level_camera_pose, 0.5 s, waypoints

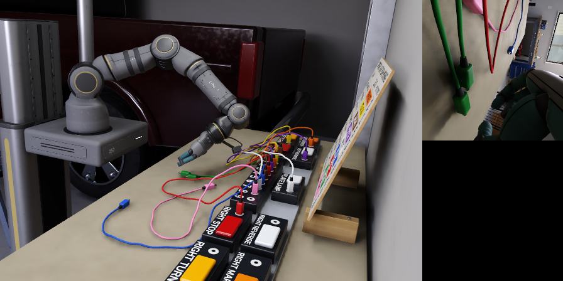R -63 394 1040, -65 69 30, -42 0 -91, 11, tips 15 23 91, 14 57 91, 6 37 62. Base. Camera 432, 2 29 96, 100 -6 0
R484598510435569530458500409011t500500500i500500500m500500500 B500500500

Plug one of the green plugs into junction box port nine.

R485608509432569526465500406012t500500499i500501500
